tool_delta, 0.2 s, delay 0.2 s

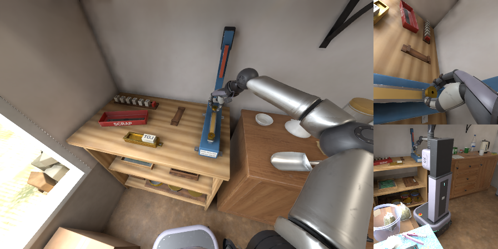R 138 375 479, 0 100 0, -63 0 78, 21, tips 13 23 104, 20 57 106, 5 57 105, -8 36 47. Base. Head -7 46. Camera 1282, 0 72 70, 100 0 0

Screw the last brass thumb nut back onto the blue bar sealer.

R500500506500500500485t500511497i499494499m500495498r500500500 B500500500 E499500
